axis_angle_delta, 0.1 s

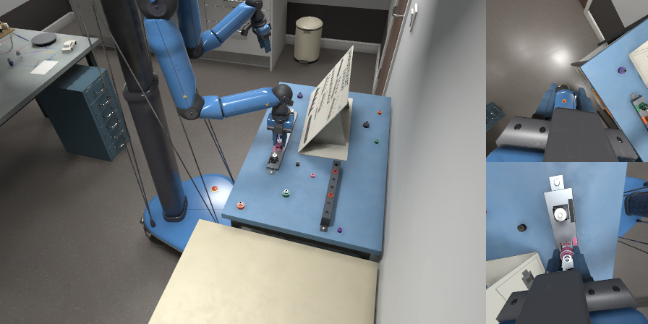R 431 -151 103, -1 0 -100, -97 23 1, 24. L 377 378 229, 22 12 -97, 48 -88 0, 40. Base. Camera 370 -1219 1067, -6 70 -71, 100 4 -4

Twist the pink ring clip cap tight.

right position: 0.0 0.0 0.0; rotation: 0.04 0.01 -1.00 0.4; gripper: 3.9
left position: 0.0 0.0 0.0
base: 0.0 0.0 0.0
